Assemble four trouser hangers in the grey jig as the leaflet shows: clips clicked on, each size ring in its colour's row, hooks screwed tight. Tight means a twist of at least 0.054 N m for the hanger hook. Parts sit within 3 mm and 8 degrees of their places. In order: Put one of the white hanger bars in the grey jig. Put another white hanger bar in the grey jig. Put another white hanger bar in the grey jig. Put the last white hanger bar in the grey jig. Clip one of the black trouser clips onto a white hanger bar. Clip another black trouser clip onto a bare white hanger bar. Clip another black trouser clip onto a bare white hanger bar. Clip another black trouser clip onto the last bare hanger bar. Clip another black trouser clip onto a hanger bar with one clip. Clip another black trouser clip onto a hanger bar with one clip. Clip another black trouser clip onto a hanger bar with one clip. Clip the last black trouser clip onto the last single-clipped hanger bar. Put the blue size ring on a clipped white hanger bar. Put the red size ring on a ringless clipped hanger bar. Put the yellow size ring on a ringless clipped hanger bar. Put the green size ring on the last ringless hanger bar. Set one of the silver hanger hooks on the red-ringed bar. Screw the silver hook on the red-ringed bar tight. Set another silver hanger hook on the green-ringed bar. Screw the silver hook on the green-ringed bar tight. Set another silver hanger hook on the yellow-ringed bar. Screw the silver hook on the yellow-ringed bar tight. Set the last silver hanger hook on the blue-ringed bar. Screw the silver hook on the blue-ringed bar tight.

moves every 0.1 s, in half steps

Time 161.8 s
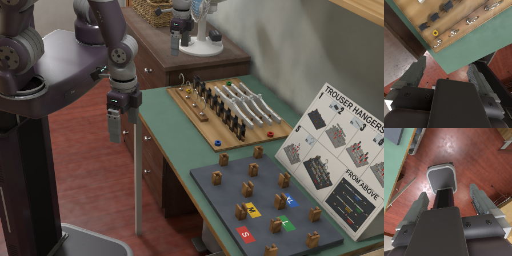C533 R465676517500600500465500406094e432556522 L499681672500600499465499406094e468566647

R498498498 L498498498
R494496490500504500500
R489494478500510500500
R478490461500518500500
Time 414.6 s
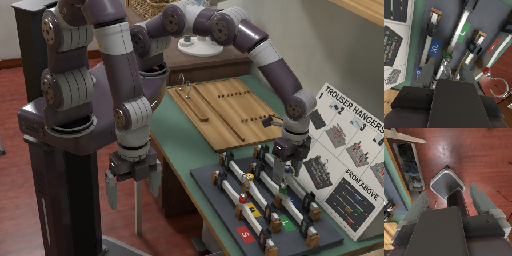C533 R476685459500600500414500449094e452567486 L575703509499600499418499443056e531608547

L497498501499396502500
L497498501499396502500
L499498502500394500500
L499498502500394500500
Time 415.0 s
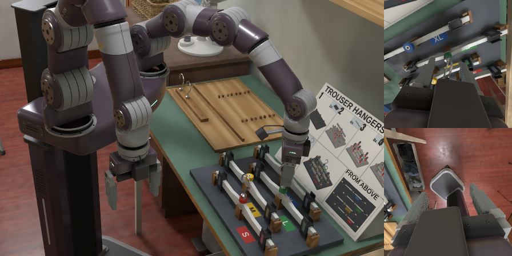C533 R476685459500600500414500449094e452567486 L575703509499600499491499400056e531609547

L499498502500394500500
L499498502500396500500
L499498502500396500500
L499498502500394500500
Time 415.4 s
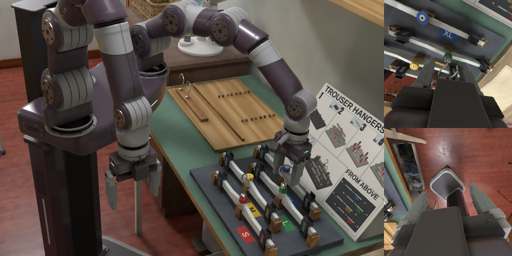C533 R476685459500600500414500449094e452567486 L575703509499600500564500423056e531609547

L498498504500394500500
L498498504500396500500
L499498502501396498500
L497498501501394498500
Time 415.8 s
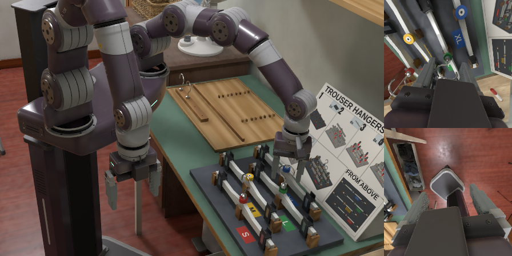C533 R476685459500600500414500449094e452567486 L575703509499600500600501491056e531609547

L497500501498394499500
L499498502498396499500
L499498502500402500500
L499498502500438500500
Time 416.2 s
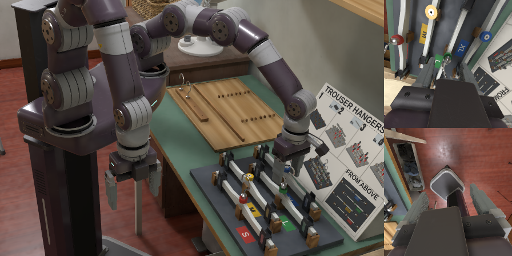C533 R476685459500600500414500449094e452567486 L575703509499600500581501559056e531609547

L499498502500478500500
hold
L499498502500500500460
L497498501500500500460
L497498501500502500460
hold
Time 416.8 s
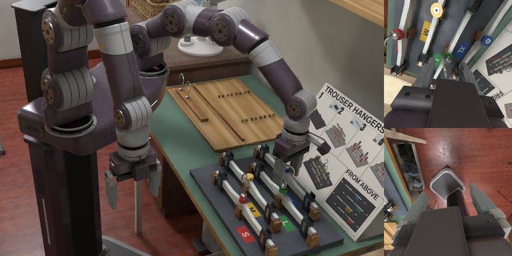C533 R476685459500600500414500449094e452567486 L575703509499600500578501562056e531609547

hold
L498498504500500500471
hold
hold
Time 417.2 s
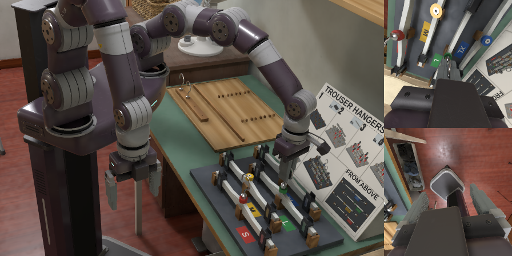C533 R476685459500600500414500449094e452567486 L575703509499600500579501562007e531609547

hold
hold
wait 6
L497498501500542500500
L497498501500586500500
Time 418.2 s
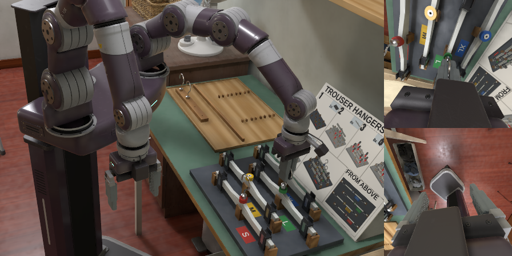C533 R476685459500600500414500449094e452567486 L575703509499600500590501544007e531609547

L499498502498604499500
L499498502498604499500
L499498502500604500500
L499498502500606500500
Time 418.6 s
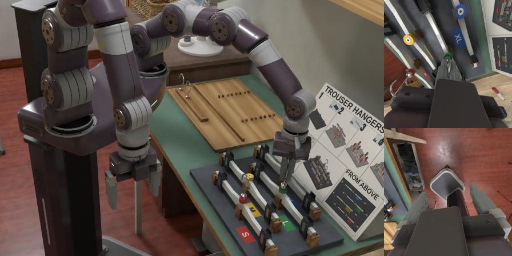C533 R476685459500600500414500449094e452567486 L575703509500600500595500468007e530608547

L499498502500606500500
L497498501500606500500
L497498501500604500500
L499498502500604500500
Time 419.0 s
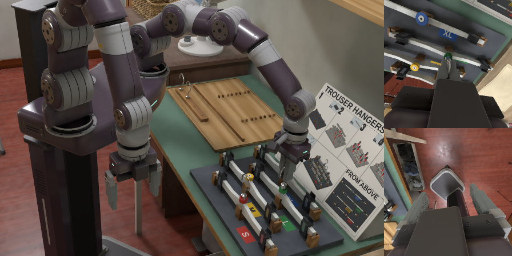C533 R476685459500600500414500449094e452567486 L575703509500600500554500416007e530608547

L499498502499606502500
L498498504500606500500
L497498503500604500500
L497498501500604500500
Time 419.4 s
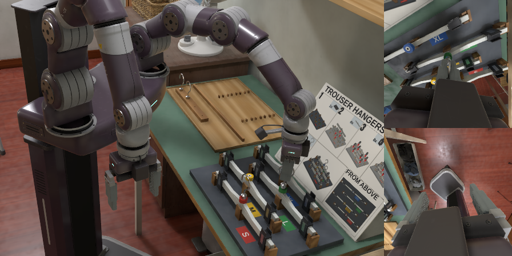C533 R476685459500600500414500449094e452567486 L575703509499600499469499405007e530608547

L499498502500606500500
L499498502500606500500
L499498502500606500500
L497498501500604500500
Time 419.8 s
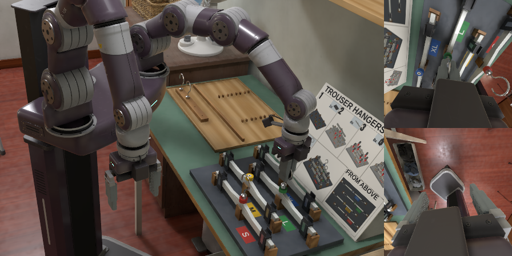C533 R476685459500600500414500449094e452567486 L575704509499600499411499455007e531609547

L499498502500604500500
L499498502500606500500
L498498504500606500500
L498498504501604498500
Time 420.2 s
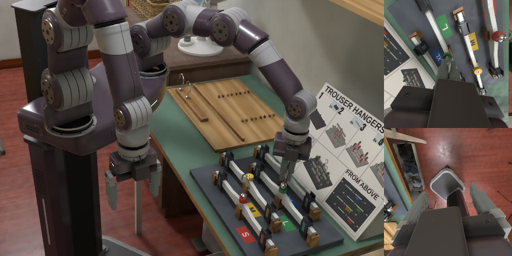C533 R476685459500600500414500449094e452567486 L575704509498600500405499530007e531609547

L499498502501604498500
L499498502500606500500
L499498502500606500500
L499498502500604500500
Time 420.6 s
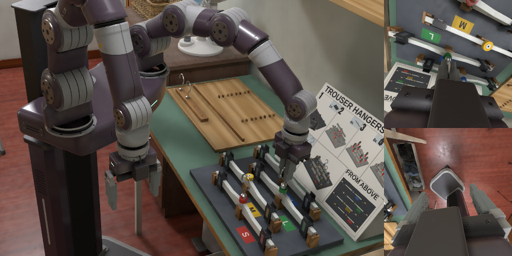C533 R476685459500600500414500449094e452567486 L575704509499600500454499589007e531609547

L497498501498604499500
L497498501498606499500
L499498502500606500500
L499498502500598500540
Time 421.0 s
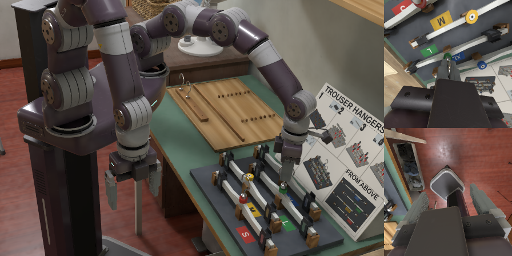C533 R476685459500600500414500449094e452567486 L575704509499600500529500596007e531609547

L499498502500562500540
L499498502500522500540
L499498502500504500513
hold
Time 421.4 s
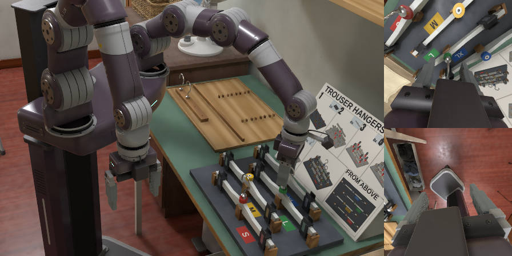C533 R476685459500600500414500449094e452567486 L575704509499600500546500589056e531609547

hold
L498498504498492499500
L498498504498456499500
L497498501500416500500
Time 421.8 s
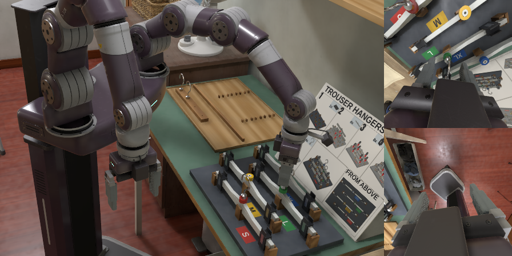C533 R476685459500600500414500449094e452567486 L575704509499600500526501597056e531609547

L497498501500398500500
L499498502500396500500
L499498502500394500500
L499498502500394500500
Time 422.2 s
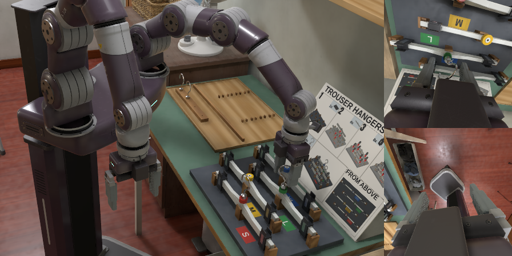C533 R476685459500600500414500449094e452567486 L575704509499600500450500587056e531609547

L499498502500394500500
L499498502500396500500
L497498501500396500500
L497498501500394500500
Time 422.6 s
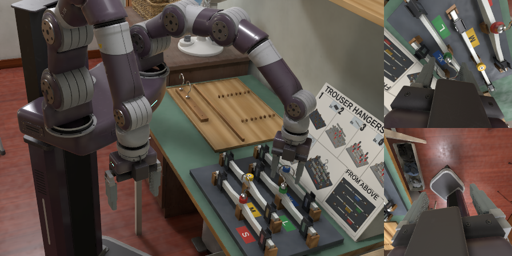C533 R476685459500600500414500449094e452567486 L575704509499600500404499527056e531609547

L499498502500394500500
L499498502500396500500
L499498502499396502500
L499498502499394502500
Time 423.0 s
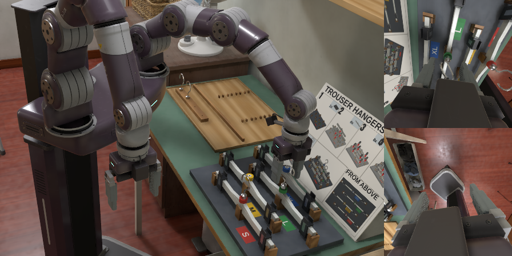C533 R476685459500600500414500449094e452567486 L575704509499600499413499451056e531609547

L498498504500394500500
L498498504500396500500
L497498501500396500500
L499498502500394500500
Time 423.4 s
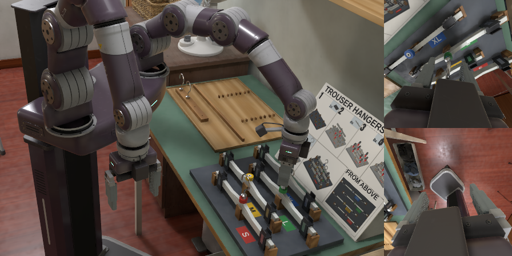C533 R476685459500600500414500449094e452567486 L575704509499600499463499407056e531609547

L499498502500394500500
L499498502500396500500
L497498501500396500500
L497498501498394499500
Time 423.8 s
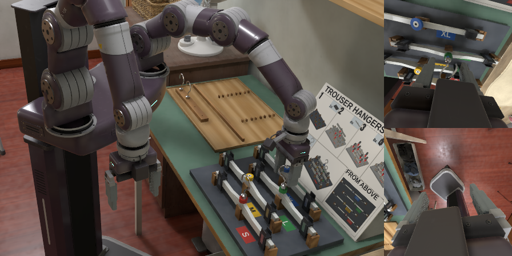C533 R476685459500600500414500449094e452567486 L575704509499600500548500412056e531609547

L499498502498394499500
L499498502500396500500
L499498502500396500500
L499498502500396500500
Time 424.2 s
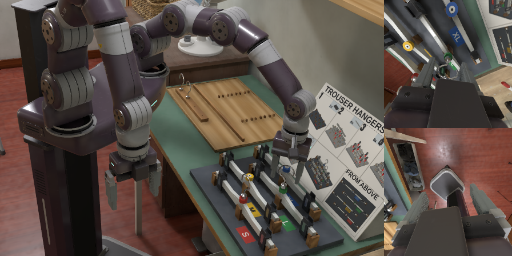C533 R476685459500600500414500449094e452567486 L575703509499600499596500472056e530608547

L499498502500394500500
L499498502500394500500
L499498502500396500500
L498498504500402500500
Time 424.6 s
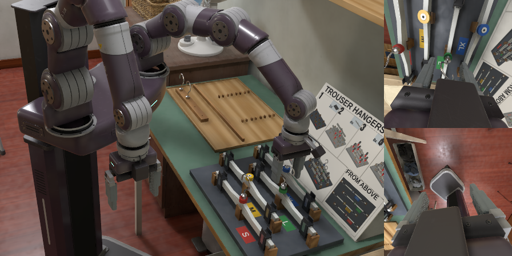C533 R476685459500600500414500449094e452567486 L575704509499600500588501547056e531609547

L497498503500438500500
L497498501501478498500
hold
L499498502500500500460
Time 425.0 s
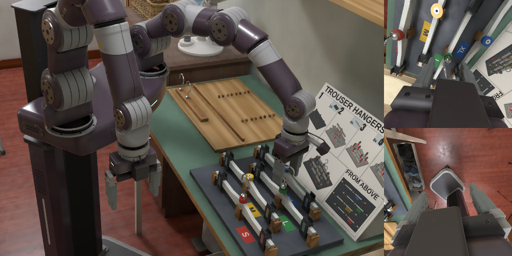C533 R476685459500600500414500449094e452567486 L575703509500600500578500563056e530608547

L499498502500500500460
L499500502500500500460
L499500502500502500482
hold
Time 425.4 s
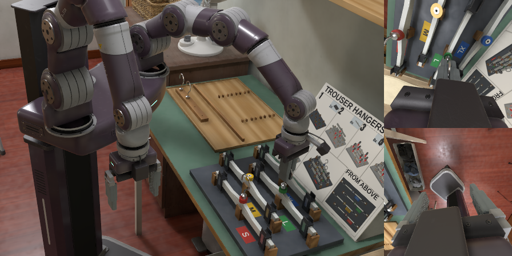C533 R476685459500600500414500449094e452567486 L575703509500600500578500562007e530609547

hold
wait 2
L499500502500542500500
L499500502500586500500
L499500502500604500500
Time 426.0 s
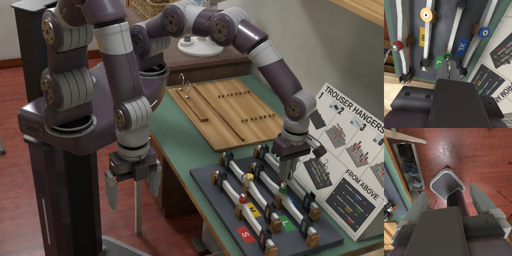C533 R476685459500600500414500449094e452567486 L575704509499600500589500545007e530609547

L499500502500606500500
L499500502500606500500
L499500502500606500500
L499500502500606500500
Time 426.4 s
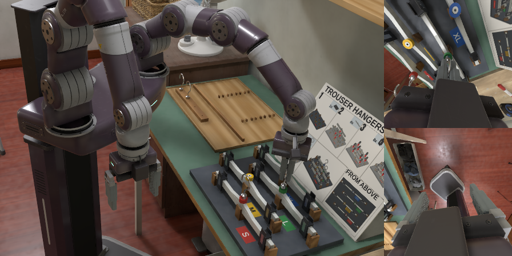C533 R476685459500600500414500449094e452567486 L575704509500600500591500459007e530609547

L499500502500604500500
L499500502500604500500
L499500502500606500500
L499500502500606500500
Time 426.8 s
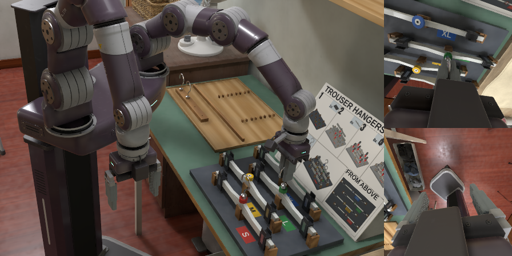C533 R476685459500600500414500449094e452567486 L575704509500600499536499407007e530608547

L499500502500606500500
L499500502500604500500
L499500502500604500500
L499500502500606500500
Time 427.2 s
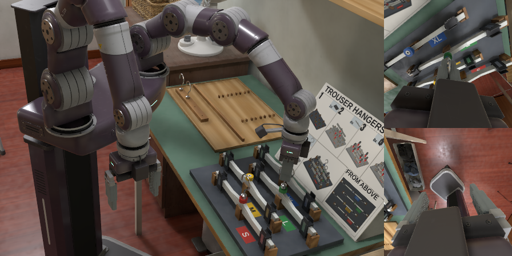C533 R476685459500600500414500449094e452567486 L575704509499600499460499408007e531609547

L499500502500606500500
L499500502500606500500
L499500502501606498500
L497500501501604498500
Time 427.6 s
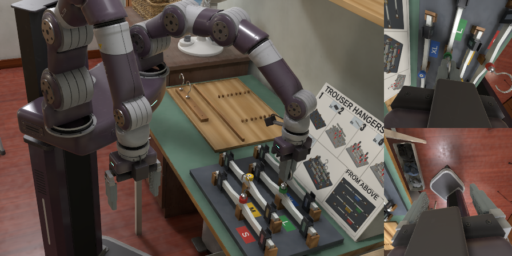C533 R476685459500600500414500449094e452567486 L575704509499600499407499464007e531609547

L497500501500604500500
L499500502500606500500
L499500502500606500500
L499500502500606500500
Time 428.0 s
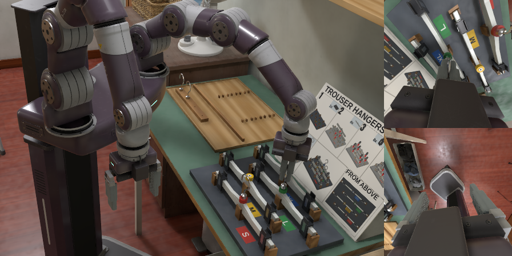C533 R476685459500600500414500449094e452567486 L575704509499600500408499540007e531609547

L499500502500604500500
L499500502498604499500
L497500501498606499500
L497500501500606500500
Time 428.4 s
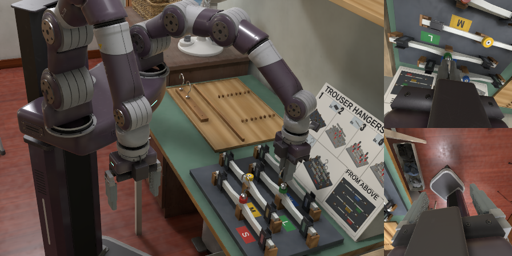C533 R476685459500600500414500449094e452567486 L575704509499600500463500593007e531609547

L499500502500606500500
L499500502500606500500
L499500502500598500540
L499500502500562500540
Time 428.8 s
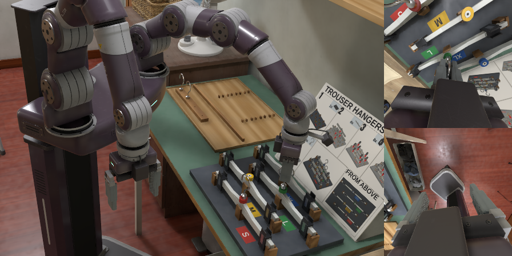C533 R476685459500600500414500449094e452567486 L575704509499600500538500593028e531609547

L499498502498522499528
hold
hold
hold
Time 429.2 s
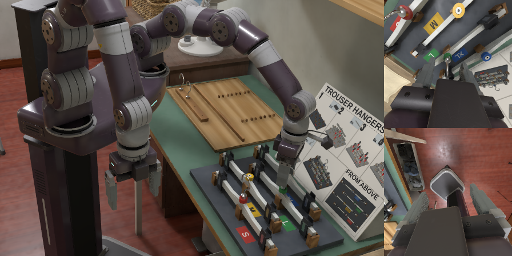C533 R476685459500600500414500449094e452567486 L575704509499600500547501588056e531609547

L499498502500492500500
L499498502500456500500
L499498502500418500500
L499498502500398500500
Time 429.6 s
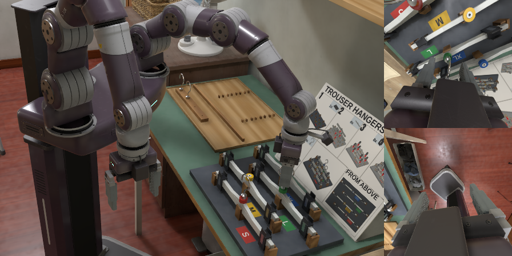C533 R476685459500600500414500449094e452567486 L575704509499600500517500599056e531609547

L497498501500396500500
L497498501500396500500
L499498502500394500500
L499498502500394500500
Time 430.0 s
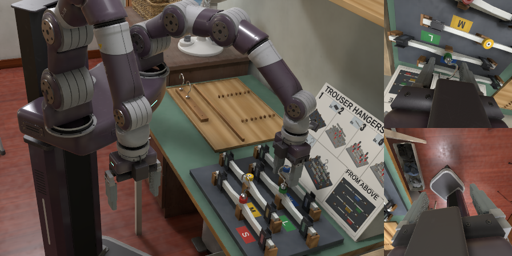C533 R476685459500600500414500449094e452567486 L575704509499600500443500582056e531609547

L498498504500394500500
L497498503500396500500
L499498502500396500500
L499498502500394500500
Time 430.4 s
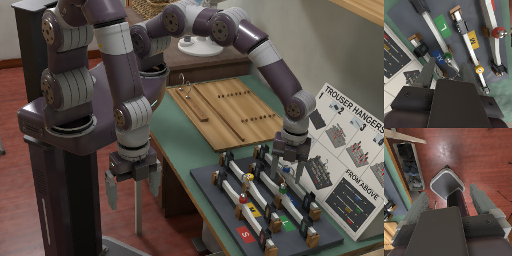C533 R476685459500600500414500449094e452567486 L575704509499600500404499528056e531609547

L499498502500394500500
L497498501500396500500
L497498501500396500500
L499498502500394500500
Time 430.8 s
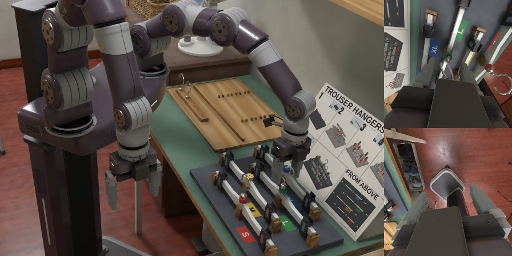C533 R476685459500600500414500449094e452567486 L575704509499600500417499444056e530609547

L499498502500394500500
L499498502498396499500
L499498502498396499500
L499498502500394500500
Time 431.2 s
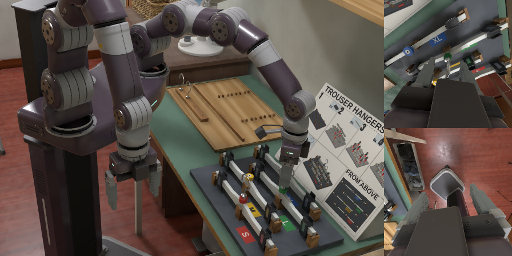C533 R476685459500600500414500449094e452567486 L575704509500600499481499402056e530609547

L499498502499394502500
L499498502498396499500
L499498502500396500500
L497498501500394500500
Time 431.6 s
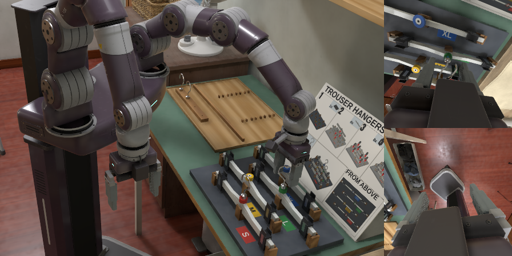C533 R476685459500600500414500449094e452567486 L575704509499600500556500417056e531609547

L499500502500394500500
L499498502500396500500
L499498502498396499500
L497498503498394499500
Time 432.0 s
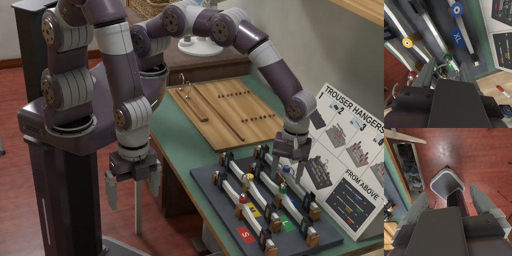C533 R476685459500600500414500449094e452567486 L575704509499600500596501471056e531609547

L498498504500394500500
L499498502500396500500
L499498502500402500500
L497498501500438500500
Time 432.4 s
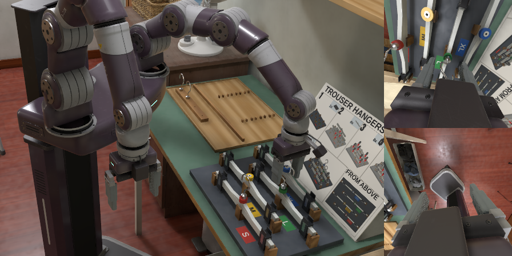C533 R476685459500600500414500449094e452567486 L575704509499600500584501554056e531609547

hold
hold
L499498502500500500460
L499498502500500500460
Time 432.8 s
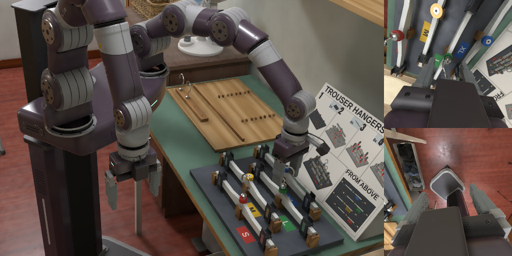C533 R476685459500600500414500449094e452567486 L575704509499600500578501562051e531609547

L499498502500500500460
L499498502500500500480
hold
hold
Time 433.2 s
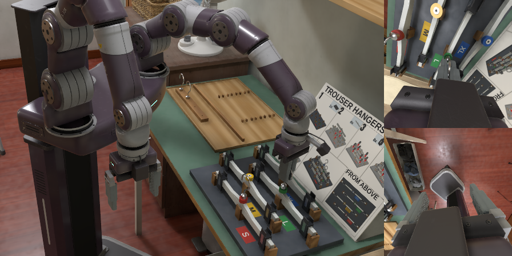C533 R476685459500600500414500449094e452567486 L575704509499600500578501562007e531609547

hold
hold
L499500502500544500500
L499500502500588500500
L499500502500604500500
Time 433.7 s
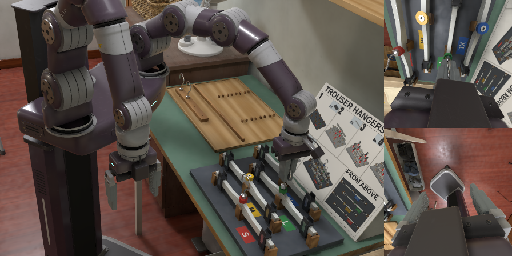C533 R476685459500600500414500449094e452567486 L575704509499600500597501526007e531609547

L499500502500604500500
L499500502500604500500
L499500502498604499500
L497500501498604499500
